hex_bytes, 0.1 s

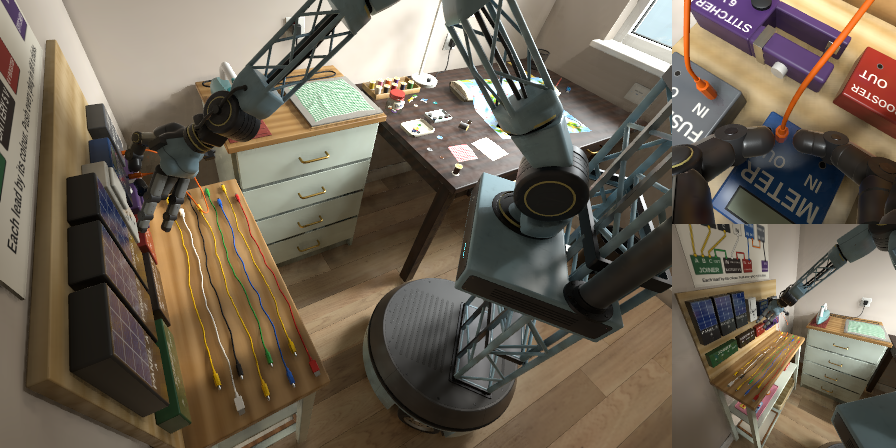R -394 519 557, -83 56 -8, 41 49 -77, 16, tips 0 -21 158, 30 124 158, 0 18 160, -30 122 159. Base. Camera 1519, 8 75 66, 99 -10 0

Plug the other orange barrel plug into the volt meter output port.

800800800800800800E8A8008197F88008008008007E77FF800800800800800800
